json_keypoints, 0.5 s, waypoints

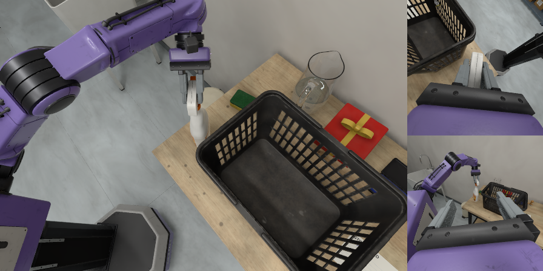R 328 -109 537, 26 94 -22, 95 -21 23, 94. L 510 445 287, 3 -70 -71, -100 -5 1, 28. Camera 624 129 813, -13 37 -92, 99 9 -11
{"right": {"points": [296.9, -221.5, 563.1, 274.1, -96.8, 523.5, 382.4, -120.7, 549.8]}, "left": {"points": [507.1, 529.6, 372.5, 486.0, 444.2, 287.3, 534.1, 446.6, 286.7]}}

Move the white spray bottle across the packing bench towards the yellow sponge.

{"right": {"points": [294.6, -223.7, 563.6, 271.7, -98.9, 524.1, 380.0, -122.8, 550.6]}, "left": {"points": [529.6, 550.7, 335.8, 514.9, 465.5, 251.3, 543.8, 465.5, 251.2]}}
